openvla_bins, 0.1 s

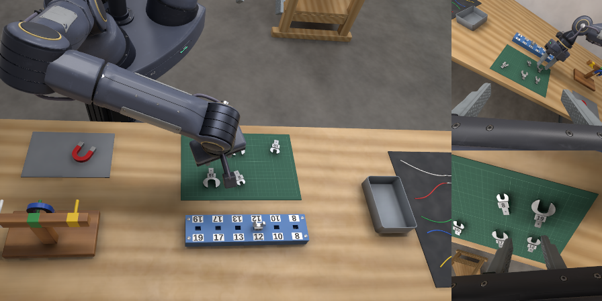R -19 15 868, -2 26 97, -93 34 -11, 44. L 84 -354 880, -3 100 2, -83 -2 -55, 110. Camera 806, 13 -54 -83

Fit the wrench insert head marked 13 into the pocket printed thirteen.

130 132 125 122 131 115 66 128 128 128 128 128 128 255
